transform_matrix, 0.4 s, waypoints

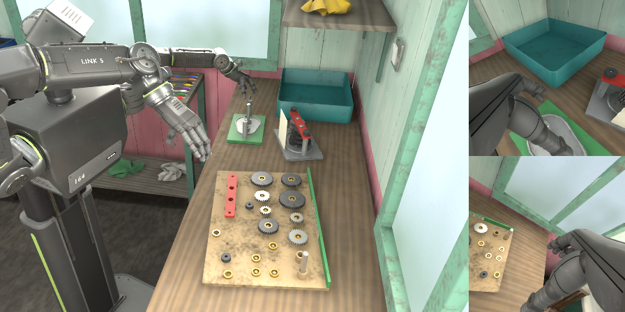R 424 8 416, 0 0 -100, 100 0 0, 81, tips 13 -10 103, 18 89 104, 3 90 105, -11 90 102, -24 88 86. L 217 770 171, 50 -15 -85, -7 -99 14, 80, tips 13 9 104, 17 -86 105, 5 -80 106, -8 -34 55, -18 -33 50. Base. Camera 836 -567 883, -38 73 -57, 89 46 0
right matrix: 0.000 1.000 -0.003 0.424 1.000 0.000 -0.002 0.008 -0.002 -0.003 -1.000 0.416; gripper: 0.081; thumb: 0.013 -0.010 0.103; index: 0.018 0.089 0.104; middle: 0.003 0.090 0.105; ring: -0.011 0.090 0.102; little: -0.024 0.088 0.086
left matrix: 0.865 -0.067 0.497 0.217 0.011 -0.988 -0.152 0.770 0.501 0.137 -0.854 0.171; gripper: 0.080; thumb: 0.013 0.009 0.104; index: 0.017 -0.086 0.105; middle: 0.005 -0.080 0.106; ring: -0.008 -0.034 0.055; little: -0.018 -0.033 0.050
base: 0.000 0.000 0.000

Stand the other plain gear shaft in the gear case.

right matrix: 0.000 1.000 -0.002 0.424 1.000 0.000 -0.002 0.008 -0.002 -0.002 -1.000 0.416
left matrix: 0.867 -0.076 0.493 0.222 0.002 -0.988 -0.154 0.764 0.499 0.134 -0.856 0.171; gripper: 0.074; thumb: 0.013 0.004 0.104; index: 0.020 -0.081 0.105; middle: 0.005 -0.079 0.105; little: -0.017 -0.033 0.049
